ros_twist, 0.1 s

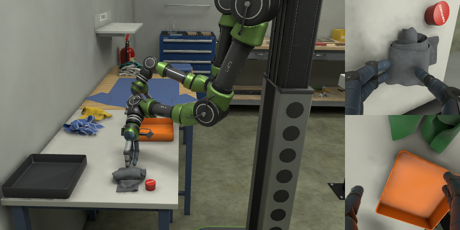R 490 -328 113, 0 1 -100, -86 -50 0, 126, tips 0 -75 145, 12 74 147, -12 74 146. L 487 107 55, 5 38 -92, 14 91 38, 41, tips 0 29 145, 12 -28 147, -12 -28 147. Base. Camera 319 1194 686, 0 -93 -37, -100 -1 1

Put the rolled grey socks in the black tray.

right_twist: {linear: {x: 0.000, y: 0.000, z: 0.000}, angular: {x: 0.00, y: 0.00, z: 0.00}}
right_gripper: {position: 0.126}
right_thumb: {thumb_x: 0.000, thumb_y: 0.000, thumb_z: 0.000}
right_index: {index_x: 0.000, index_y: 0.000, index_z: 0.000}
right_middle: {middle_x: 0.000, middle_y: 0.000, middle_z: 0.000}
left_twist: {linear: {x: 0.001, y: -0.001, z: -0.045}, angular: {x: 0.02, y: -0.02, z: -0.02}}
left_gripper: {position: 0.041}
left_thumb: {thumb_x: 0.000, thumb_y: 0.000, thumb_z: 0.000}
left_index: {index_x: 0.000, index_y: 0.000, index_z: 0.000}
left_middle: {middle_x: 0.000, middle_y: 0.000, middle_z: 0.000}
cmd_vel: {linear: {x: 0.000, y: 0.000}, angular: {z: 0.00}}
